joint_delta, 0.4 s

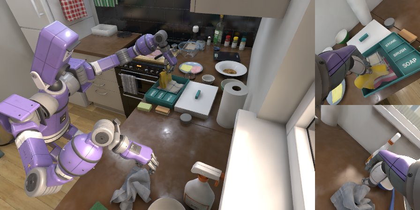R joints 104 40 -44 92 52 -89 30, 642 -210 133, 9 1 -100, 99 9 9, 29, tips 15 25 125, 21 69 125, 4 69 125, -13 69 122. L joints 118 59 -52 64 76 -99 -12, 555 457 142, -26 6 -97, -94 20 26, 0, tips 16 -40 126, 22 -52 126, 7 -50 126, -13 -47 122. Torso joints 369. Base. Camera 815 -534 754, -25 71 -66, 96 29 -5

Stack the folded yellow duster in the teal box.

Rt500499500i500501500m500501501r500500500 L471479499471492544489500t504457476i496527487m498513492r500500500 B500500500
